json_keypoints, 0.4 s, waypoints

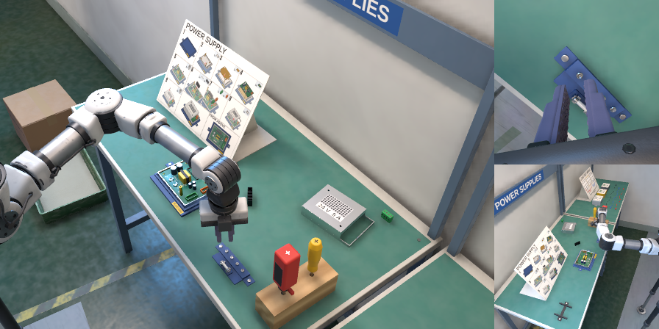R 713 -163 73, 1 2 -100, 92 -40 0, 17. Base. Camera 374 -879 1094, 35 62 -70, 87 -49 0
{"arm": {"points": [711.4, -165.2, 192.8, 695.4, -155.3, 72.8, 729.7, -170.3, 72.8]}, "base": [0.0, 0.0, 0.000]}

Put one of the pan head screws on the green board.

{"arm": {"points": [712.2, -169.9, 174.8, 695.2, -161.7, 54.8, 729.4, -177.0, 54.8]}}
